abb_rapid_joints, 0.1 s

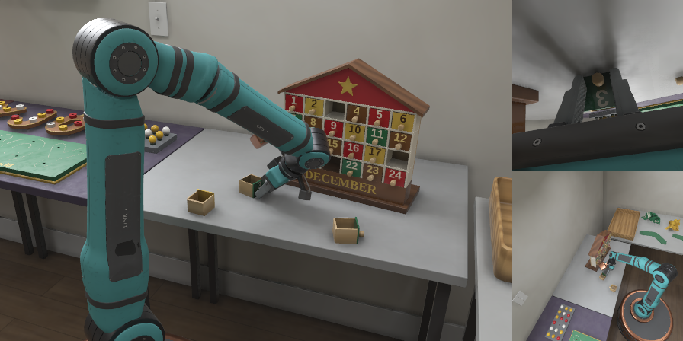R joints 22 0 126 43 71 -124, 564 -52 18, 10 65 -75, -99 15 0, 30. Base. Camera -515 -685 671, 77 47 -43, 52 -85 1
MoveAbsJ [22.3,0.1,125.9,42.6,71.2,-124.3], vmax, fine, tool0;
g_MoveTo 30.3;
Set_base [0.0,0.0,0.0];

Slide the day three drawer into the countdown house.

g_MoveTo 9.3;
Set_base [-0.1,-0.2,0.0];
